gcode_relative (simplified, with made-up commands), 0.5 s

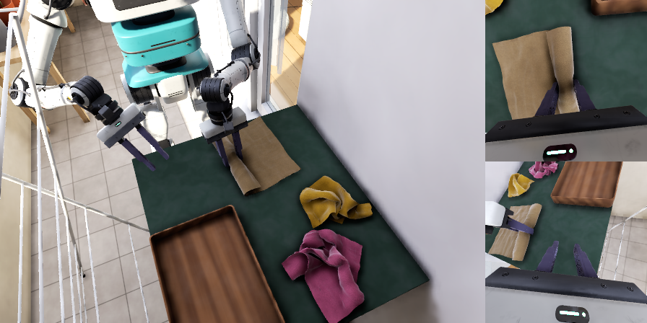R 485 -135 83, 50 39 -77, 20 -92 -34, 40. L 521 82 18, 18 6 -98, 11 -99 -4, 39. Base. Camera 1050 -75 784, -54 19 -82, 38 92 -3

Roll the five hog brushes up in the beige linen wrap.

T2 G91 G1 X0.0 Y0.0 Z0.0 A0.0 B0.0 C0.0 S34.6
